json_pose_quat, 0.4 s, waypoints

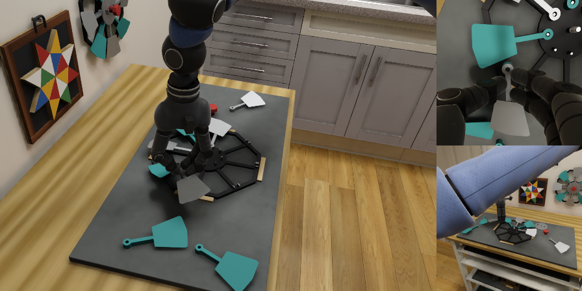R 612 -542 78, 1 0 -100, -100 5 -1, 3, tips 0 -14 176, 15 11 178, -15 12 178. Base. Camera 804 35 609, -34 -72 -61, -92 38 7
{"arm": {"position": [0.612, -0.542, 0.078], "rotation": [0.001, -0.689, 0.725, -0.003], "gripper": 0.003, "thumb": [0.000, -0.014, 0.176], "index": [0.015, 0.011, 0.178], "middle": [-0.015, 0.012, 0.178]}, "base": [0.000, 0.000, 0.000]}

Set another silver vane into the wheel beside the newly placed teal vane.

{"arm": {"position": [0.559, -0.562, 0.066], "rotation": [-0.004, -0.472, 0.882, -0.001], "gripper": 0.000, "thumb": [0.000, 0.001, 0.170], "index": [0.015, 0.001, 0.174], "middle": [-0.015, 0.000, 0.173]}}
